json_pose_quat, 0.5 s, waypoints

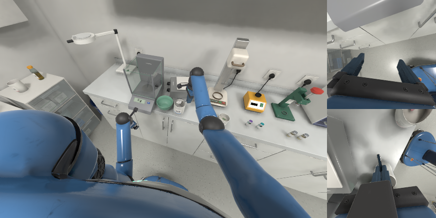R 676 24 993, -2 2 -100, -89 -46 1, 6. L 435 386 870, 40 19 -90, -33 -88 -33, 94. Camera 102 24 1579, 59 20 -78, 32 -95 0
{"right": {"position": [0.676, 0.024, 0.993], "rotation": [0.004, -0.855, 0.518, 0.012], "gripper": 0.006}, "left": {"position": [0.435, 0.386, 0.870], "rotation": [0.136, -0.954, 0.200, -0.179], "gripper": 0.094}}

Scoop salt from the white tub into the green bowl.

{"right": {"position": [0.674, 0.016, 0.996], "rotation": [0.028, -0.829, 0.556, 0.051], "gripper": 0.000}, "left": {"rotation": [0.139, -0.952, 0.205, -0.179]}}
